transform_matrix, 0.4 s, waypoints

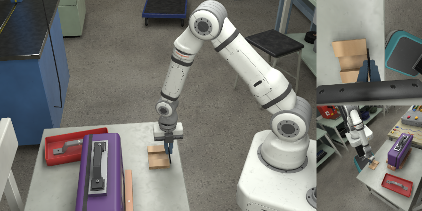R 478 -14 758, -2 -2 -100, -88 -47 3, 5. Base. Camera 61 1035 1793, 32 -74 -59, -92 -39 -2
matrix: 0.467 -0.884 -0.024 0.478 -0.884 -0.467 -0.017 -0.014 0.004 0.029 -1.000 0.758; gripper: 0.005
base: 0.000 0.000 0.000

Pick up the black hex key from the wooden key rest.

matrix: 0.484 -0.871 0.087 0.475 -0.869 -0.490 -0.071 -0.012 0.104 -0.041 -0.994 0.756; gripper: 0.006
